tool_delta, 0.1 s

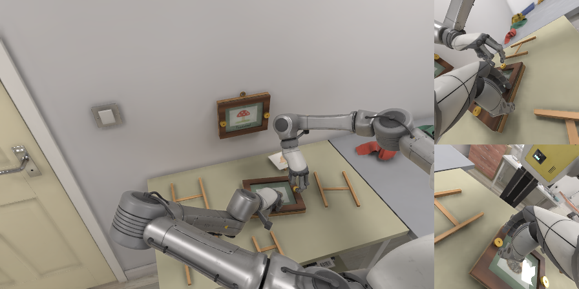R 269 823 732, 1 100 -3, 25 -3 -97, 39, tips 14 23 134, 26 78 135, 7 78 135, -11 43 70. L 161 858 626, 13 98 15, -67 20 -71, 35, tips 14 -25 134, 26 -77 135, 7 -76 135, -11 -43 71. Base. Camera 898, -3 65 76, 100 4 0

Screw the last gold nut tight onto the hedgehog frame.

R500499500500500500501t500499499i500500499m500500500r500500501 L500504511497501499501t500501500i499502500m501495504r500500500 B500500500
